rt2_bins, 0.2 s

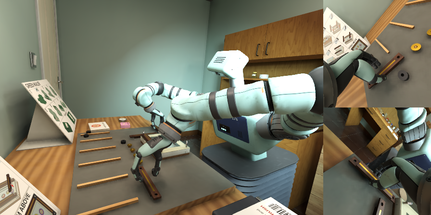R 435 -242 860, 0 0 -100, -100 0 0, 15, tips 13 25 104, 17 52 105, 3 53 105. L 638 148 867, 0 0 -100, -100 0 0, 30, tips 13 -18 105, 18 -61 106, 4 -60 105. Base. Camera 783 514 1131, -43 -88 -19, -90 43 5

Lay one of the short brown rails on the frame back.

0 128 128 152 128 128 128 255 128 128 128 128 128 128 128 128 128 128 128 119 128 128 128 161 128 128 128 128 128 128 128 128 128 128 128 128
